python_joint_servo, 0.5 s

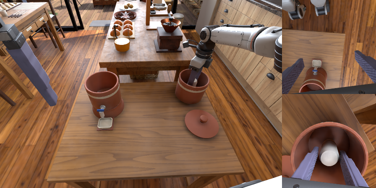R joints 92 37 -121 42 114 -72 147, 597 -423 97, 0 0 -100, 57 -82 0, 53. L joints 130 43 -98 111 124 -98 68, 360 170 392, 0 0 -100, 0 100 0, 128. Torso joints 360. Base. Head -15 47. Camera 147 -21 589, 66 -18 -73, -26 -97 0
right.servo_j([1.601, 0.639, -2.105, 0.738, 1.986, -1.252, 2.563])
right.gripper.move(0.053)
left.servo_j([2.272, 0.750, -1.709, 1.936, 2.170, -1.712, 1.192])
left.gripper.move(0.128)
torso.move(0.360)
base.move(0.000, 0.000, 0.000)
head.move(-0.262, 0.820)

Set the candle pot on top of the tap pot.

right.servo_j([1.658, 0.663, -2.095, 0.783, 1.966, -1.296, 2.570])
head.move(-0.263, 0.818)
